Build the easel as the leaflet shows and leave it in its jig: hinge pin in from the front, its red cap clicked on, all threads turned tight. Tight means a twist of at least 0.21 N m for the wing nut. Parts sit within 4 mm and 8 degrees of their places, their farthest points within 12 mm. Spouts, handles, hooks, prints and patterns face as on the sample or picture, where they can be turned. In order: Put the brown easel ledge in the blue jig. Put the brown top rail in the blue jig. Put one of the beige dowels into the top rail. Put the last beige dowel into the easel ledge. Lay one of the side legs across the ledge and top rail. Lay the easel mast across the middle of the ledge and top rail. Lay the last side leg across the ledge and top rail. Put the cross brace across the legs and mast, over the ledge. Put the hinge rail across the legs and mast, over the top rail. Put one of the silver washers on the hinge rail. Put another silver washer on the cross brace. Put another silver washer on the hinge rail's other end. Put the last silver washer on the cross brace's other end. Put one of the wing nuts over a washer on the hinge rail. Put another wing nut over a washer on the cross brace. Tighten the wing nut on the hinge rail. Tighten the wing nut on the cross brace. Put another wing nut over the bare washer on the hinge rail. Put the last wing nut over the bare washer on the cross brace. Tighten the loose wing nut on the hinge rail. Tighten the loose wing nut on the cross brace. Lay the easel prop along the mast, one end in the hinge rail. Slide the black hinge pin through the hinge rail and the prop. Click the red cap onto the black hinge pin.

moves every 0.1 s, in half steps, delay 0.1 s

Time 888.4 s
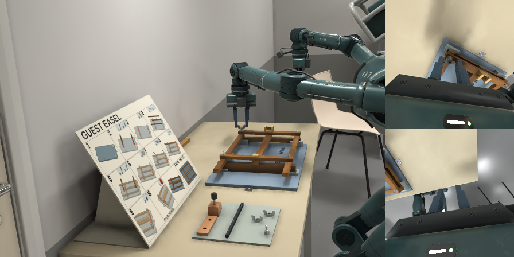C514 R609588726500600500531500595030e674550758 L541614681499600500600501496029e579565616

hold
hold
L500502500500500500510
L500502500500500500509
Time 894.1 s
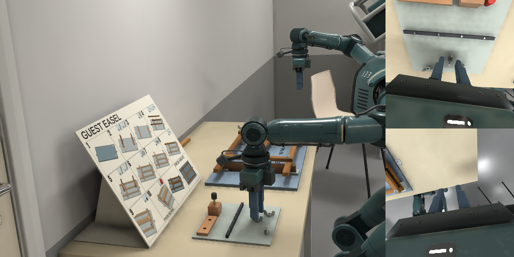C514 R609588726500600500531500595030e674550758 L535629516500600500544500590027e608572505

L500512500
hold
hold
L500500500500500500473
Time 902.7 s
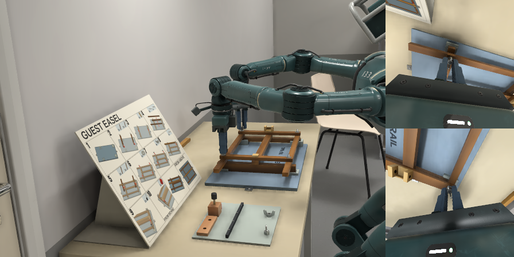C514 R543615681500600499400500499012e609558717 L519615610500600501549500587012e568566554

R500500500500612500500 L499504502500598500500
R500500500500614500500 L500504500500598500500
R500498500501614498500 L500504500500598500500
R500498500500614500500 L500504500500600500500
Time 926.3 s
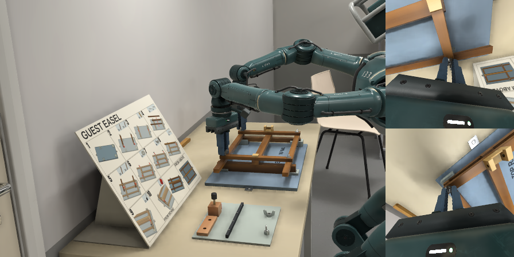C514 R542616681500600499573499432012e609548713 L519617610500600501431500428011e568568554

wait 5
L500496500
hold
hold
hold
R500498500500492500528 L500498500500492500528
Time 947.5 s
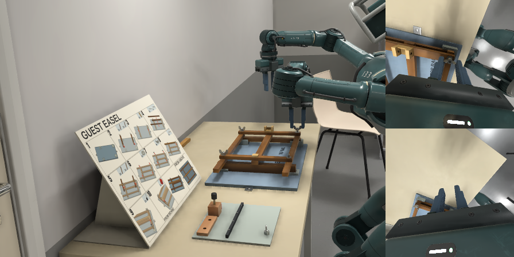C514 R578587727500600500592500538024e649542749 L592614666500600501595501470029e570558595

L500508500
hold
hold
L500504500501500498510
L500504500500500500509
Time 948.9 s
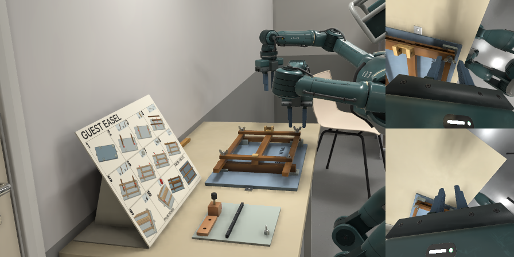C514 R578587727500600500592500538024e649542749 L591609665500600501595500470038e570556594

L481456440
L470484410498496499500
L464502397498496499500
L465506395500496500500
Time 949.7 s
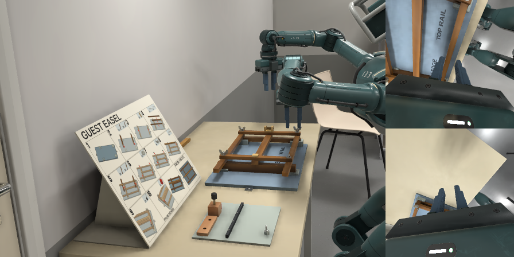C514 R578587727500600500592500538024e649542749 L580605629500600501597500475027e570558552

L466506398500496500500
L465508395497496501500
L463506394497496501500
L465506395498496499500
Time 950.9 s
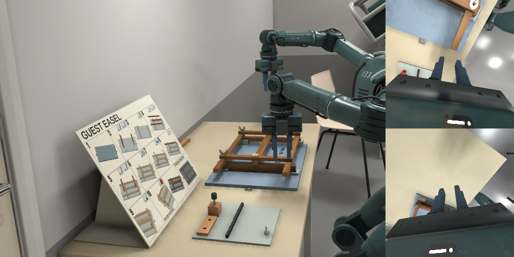C514 R578587727500600500592500538024e649542749 L557609558500600501599500484027e608569505

L464506397498496499500
L464506397497496501500
L463506396499496502500
L464506397500496500500
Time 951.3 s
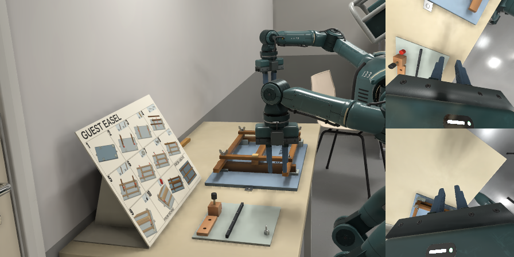C514 R578587727500600500592500538024e649542749 L549610535500600501599500487027e615570502

L465506395500496500500
L464506397499496502500
L464508397497496501500
L465512401497496501500
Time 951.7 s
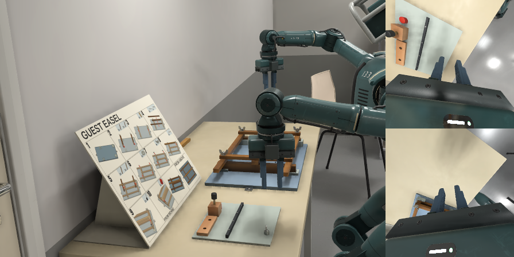C514 R578587727500600500592500538024e649542749 L543611515500600501599500490027e615570502

L472532421
L480552449500498500500
L488552476
L496538494
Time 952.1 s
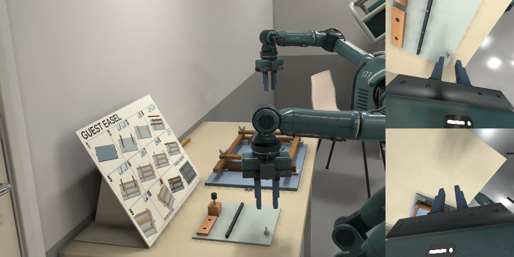C514 R578587727500600500592500538024e649542749 L538620500501600501600499492027e612571503

L500520500
hold
hold
hold
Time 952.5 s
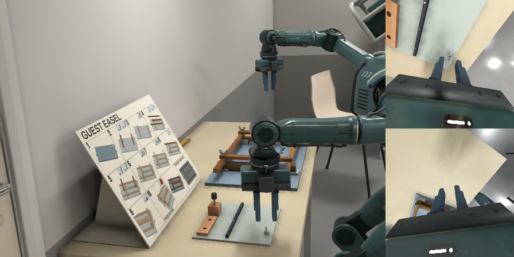C514 R578587727500600500592500538024e649542749 L538623499500600500600500492027e612571503

hold
L500508500499496502500
L500518500499494502500
L500530500
L500534500500498500500
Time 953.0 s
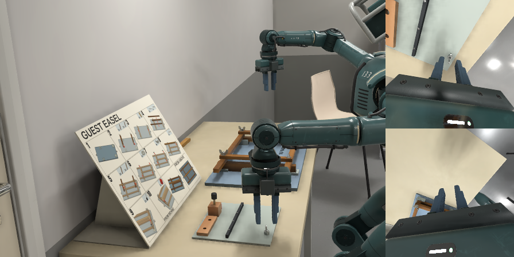C514 R578587727500600500592500538024e649542749 L538627499499600500600500495027e613572502

L500530500
L500522500
L500512500
hold
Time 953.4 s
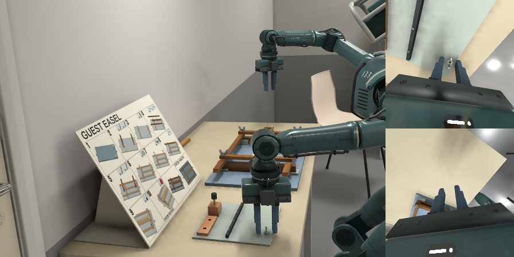C514 R578587727500600500592500538024e649542749 L538632499499600500600501495027e613572502

hold
L500500500500500500473
hold
hold
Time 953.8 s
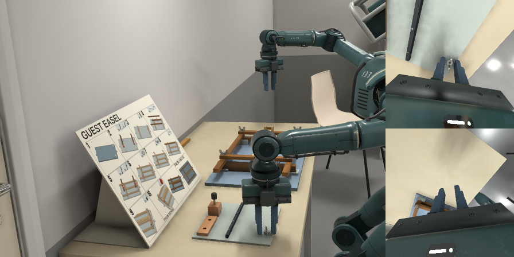C514 R578587727500600500592500538024e649542749 L538632499499600500600501495013e613572502

hold
hold
hold
R502502490500484500503 L500488500
R504502480500462500500 L501472503500498500500
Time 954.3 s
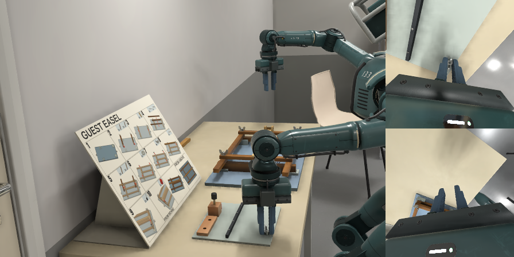C514 R578588726500600500589500546027e649542749 L538630499500600500600500495012e613572502

R507504468498440499500 L507452516500490500500
R510506461498426499500 L513442536500480500500
R511506457500418500500 L524454564500466500500
R510506454500416500500 L532470586500452500500
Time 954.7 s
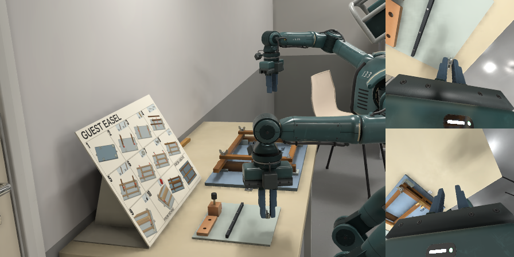C514 R580589717500600500552500586027e648543750 L542620509499600499599501515012e615571501

R510504454500416500500e490496494 L538478598501446498500
R510506454500416500500 L538478602501444498500
R511506457498418499500 L537480599501444498500
R511506457499416497500 L536480601500444500500
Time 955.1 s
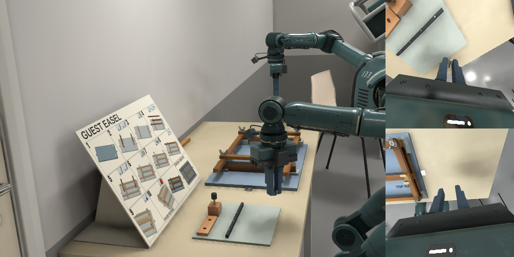C514 R582590709500600500500500600027e646544749 L548616528499600499588501548012e617570501

R509506456500416500500 L536480601501444498500
R510506454500416500500 L537480599503444499500
R510506454498416499500 L537480599503442499500
R510504454498416499500e482500491 L537478599500442500500
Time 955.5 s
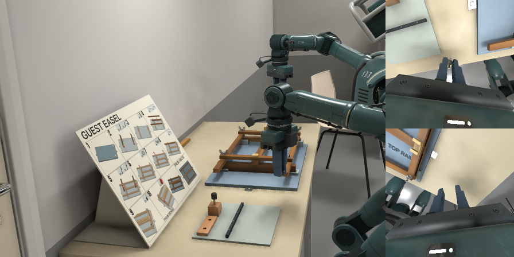C514 R585591698500600500435500576027e642545747 L557611553500600500556500583012e612571503

R509506456498416499500e481498488 L537480599500444500500
R511506457500418500500e489500495 L535480599500444500500e445492529
R512506455500418500500e477506488 L535480599501444498500e441488539
R510504454500416500500e475508488 L537478599502442501500
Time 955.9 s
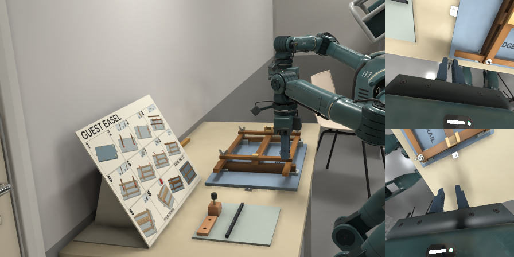C514 R587592690500600500405500531027e638546745 L564607572500600499524501597012e600569509

R509506456498416499500e474510485 L537480599502442501500
R509506456498416499500e474506483 L534484596500446500500
R509506456500416500500 L528508579501456498500
R510506454500416500500 L520532556503466499500
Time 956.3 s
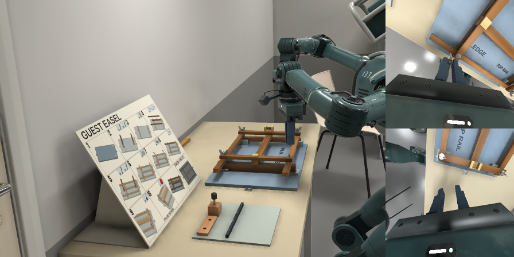C514 R589593680500600500405500470027e632547742 L571605591500600499486501599012e587567521

R510506454500416500500 L510536528502482501500
R512506455500418500500 L503526510500494500500
R512508455500418500500 L499516502
R509514456500420500500 L500510500
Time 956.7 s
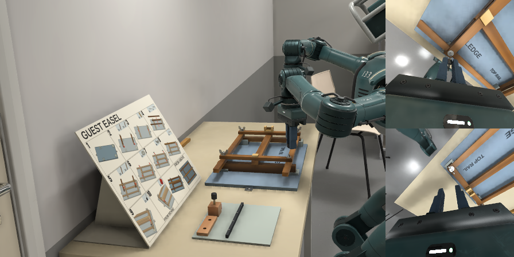C514 R592595671500600500440500420027e626550737 L572611595500600500478500598012e584569523

R507534468499436497500e478518485
R506552479498458499500 L500502500
R504550491500480500500
R502534496
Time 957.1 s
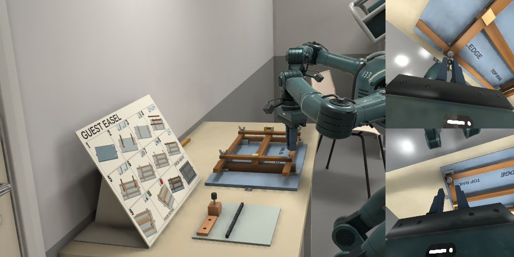C514 R593604666500600500471500404027e622554735 L572611595500600500478500598012e585569523

R500516500
R500506500
hold
hold
hold
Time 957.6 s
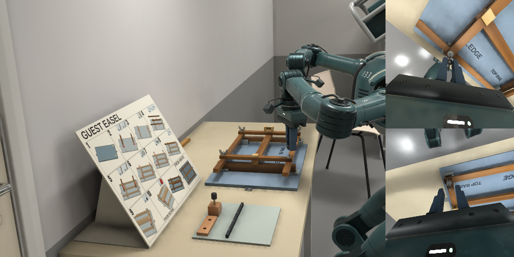C514 R593606666500600500470500404027e621555735 L572611595500600500478500598012e585569523

L493504497
L484508496
L486508497
L492508499
L498508499
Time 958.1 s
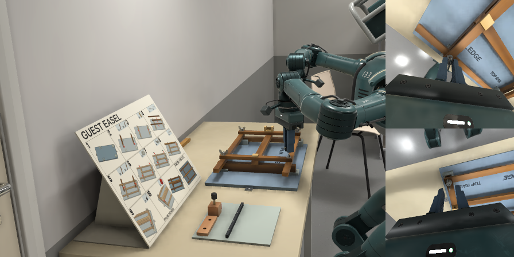C514 R593606666500600500470500405027e621555735 L570613595500600500478500598012e585570523

L502508501
L502508501
L500508500
hold
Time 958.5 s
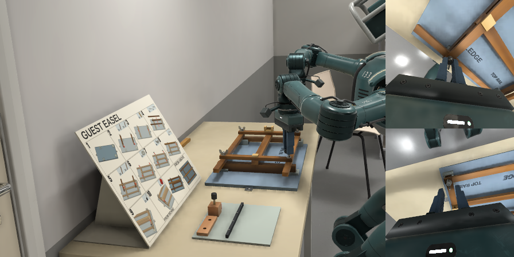C514 R593606666500600500470500405027e621555735 L570614595500600500478500598012e585571523

hold
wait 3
L498502499
L496506498
hold
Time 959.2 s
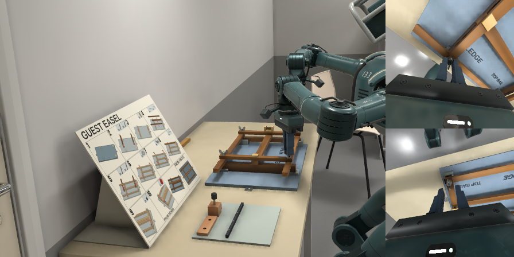C514 R593606666500600500470500405027e621555735 L570615595500600500478500598012e585571523

hold
hold
R502508501
R502518501
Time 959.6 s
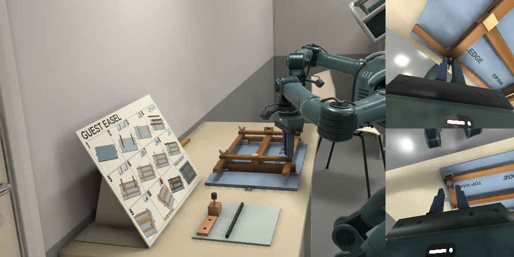C514 R593607666500600500470500405027e622556735 L570616595501600500478500598012e585571523

R502530501
R504534502
R502530501
R501524498498500499500
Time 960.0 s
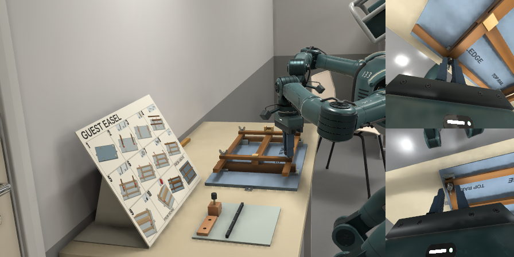C514 R594613666500600500470500405027e621559736 L570616595501600500478500598012e585571523

R500514500
hold
hold
R499500497500500500473
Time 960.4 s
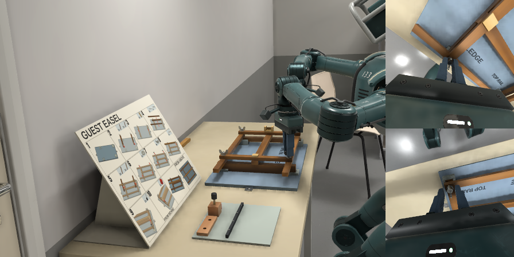C514 R594615666500600499470499405027e621560736 L570616595501600500478500598012e585571523

hold
R500500500
hold
hold
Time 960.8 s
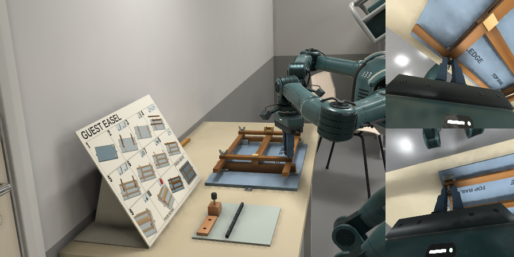C514 R594615666500600499470499405012e621560736 L570616595501600500478500598012e585571523

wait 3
R500500500500522500500 L496500498500524500500
R500500500500550500500 L496500498500552500500
R500500500500578500500e503484499 L496500498499582502500e500496500
R500500500500598500500 L496500498501602503500
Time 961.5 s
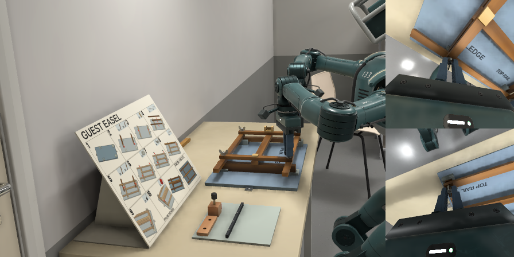C514 R594615666500600499441499419012e621559736 L570616595501600500512500599012e585571523

R500500500500610500500 L496500498502612501500
R500500500500612500500 L496500498500612500500
R500500500500612500500 L496500498500614500500
R500500500500614500500e503484499 L496500498502616501500e501498498
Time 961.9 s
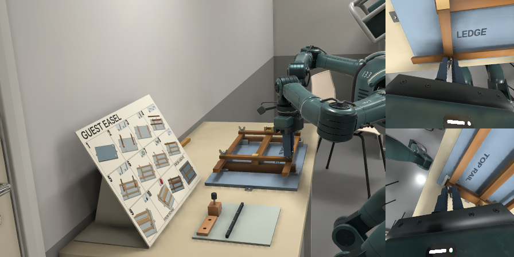C514 R594615666500600499402500478012e622557736 L570616595501600500575500566012e585572523

R500500500501612498500 L496500498502614501500
R500500500501612498500 L496500498502614501500
R500500500500612500500e503480497 L496500498500614500500
R500498500500612500500 L496500498500614500500
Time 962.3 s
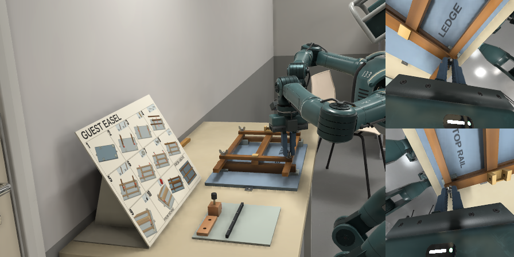C514 R594615666500600499418501557012e622553735 L570616595501600500599499489012e585572523

R500498500500612500500 L496500498500614500500
R500500500500612500500 L496500498502614501500e501496498
R500500500500614500500e504480495 L496500498502616501500
R500498500501614498500 L496500498501614503500
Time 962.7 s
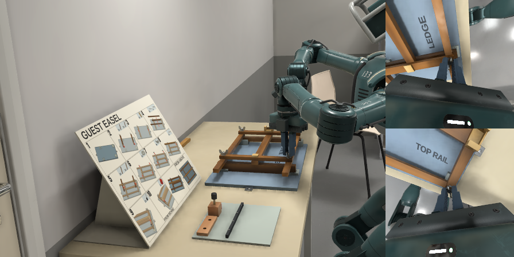C514 R594615666500600499486501599012e623550734 L570616595501600500559500419012e585572523

R500498500501612498500 L496500500501614503500
R500500500500612500500 L496500500500614500500
R500500500500612500500e505476493 L496500500500614500500
R500498500500612500500 L496500500502614501500
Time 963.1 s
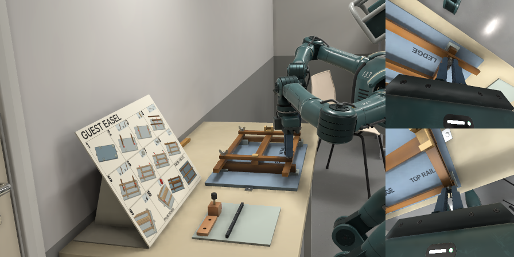C514 R594615666500600500572500570012e624545733 L570616595501600499470500405012e585573523

R500498500500612500500 L496500500501614503500
R500498500500608500500 L496500500501610503500
R500500500500590500500 L496500500502594501500e502494496
R500498500500564500500e505480493 L496500500502570501500
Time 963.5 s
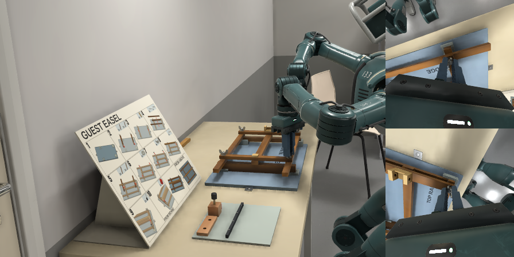C514 R594615666500600500600500508012e624542732 L570616595501600499415500447012e585573523

R500498500500536500500 L496500500502540501500
hold
L496500500499502502500
hold
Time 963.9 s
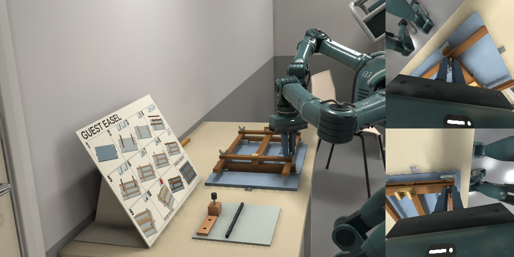C514 R594615666500600500599500485012e625540731 L570616595501600500405501469012e585573523

R500500500
R500500500500498500527 L496500500501498503527
R500500500500492500500 L496500500501492503500
R500502500500482500500 L498500499500484500500
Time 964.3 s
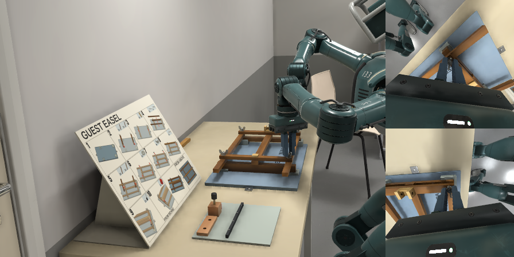C514 R594615666500600500599500486022e625540731 L569616595500600500405500468021e585573523

R500502500500466500500 L500500500500466500500
R500500500500450500500 L500500500500446500500
R500500500500424500500 L500500500497420501500
R500500500500400500500 L500500500497400501500
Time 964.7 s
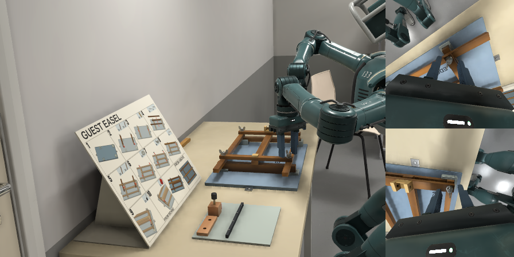C514 R594615666500600500599500517039e624542732 L569616595500600500420500440039e585573523

R500500500500390500500 L500500500500392500500
R500500500500390500500 L502500501500388500500
R500500500500390500500 L500500500500386500500
R500500500500388500500e498516506 L500500500500386500500
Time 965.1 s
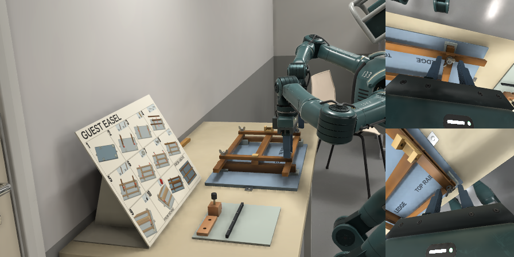C514 R594615666500600500557500582039e623547734 L569616595500600500488500401039e585573523

R500500500500386500500 L500500500500386500500
R500500500500388500500 L500500500499388502500e500494500
R500500500500390500500 L500500500499388502500
R500500500500388500500 L500500500500388500500
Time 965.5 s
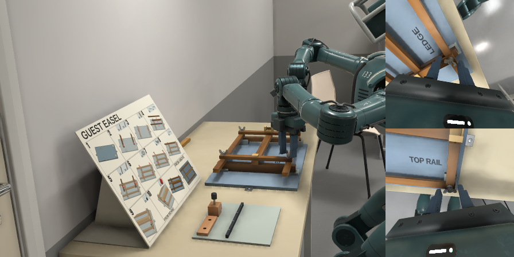C514 R594615666500600500478500597039e623551735 L569616595500600500565500424039e585572523

R500502500500388500500 L500502500500388500500
R500500500500388500500e499510502 L500500500498386499500e500494500
R500500500500388500500 L500500500500386500500
R500500500500388500500 L500500500500386500500
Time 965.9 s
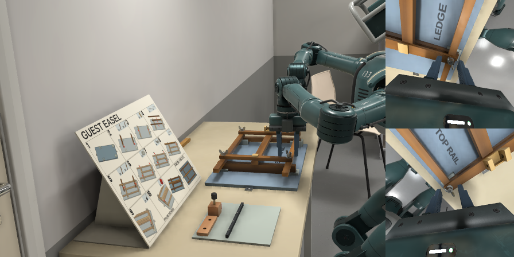C514 R594615666500600500408500540039e622554735 L569616595500600500600500508039e585572523

R500500500500388500500 L500500500500388500500
R500500500500388500500 L500500500500388500500
R500500500500388500500 L500500500499386502500e498494499
R500500500500388500500 L500500500497386501500
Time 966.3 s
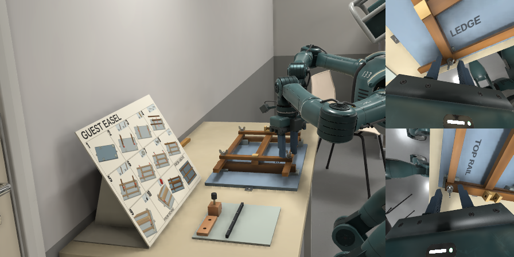C514 R594615666500600500408500460039e622558736 L569616594500600500561500579039e585572522

R500500500500388500500e499508502 L500498500498388499500
R500500500500388500500 L500500500500386500500
R500500500500388500500 L500500500500386500500
R500502500501388498500 L500500500500388500500
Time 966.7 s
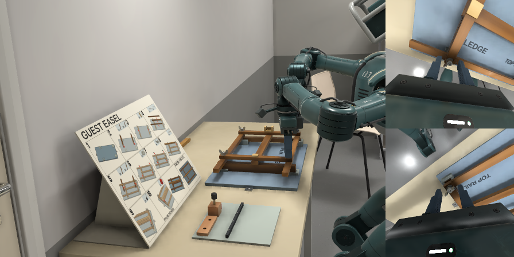C514 R594615666500600499458499409039e621560736 L569616595500600500492500600039e585571523

R500500500500388500500 L500500500500388500500e500494500
R500500500500388500500 L500500500500386500500
R500500500500388500500 L500500500497386501500
R501502498500392500500 L500502500498392499500
